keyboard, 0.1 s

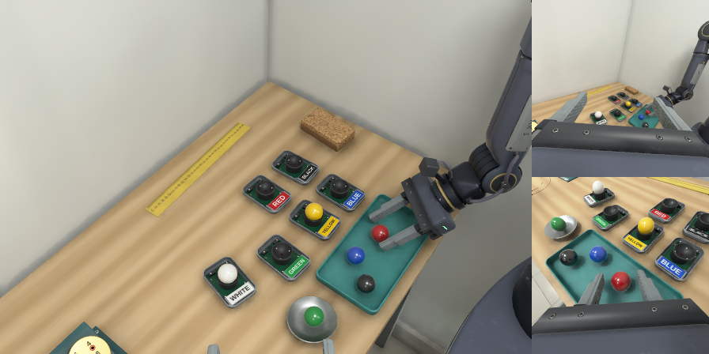R 228 780 551, -74 66 -12, -15 0 99, 54. L 14 530 211, -1 7 100, 99 -10 1, 110. Camera 812, 1 75 66, 100 -2 0

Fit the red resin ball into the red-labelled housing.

R> x40
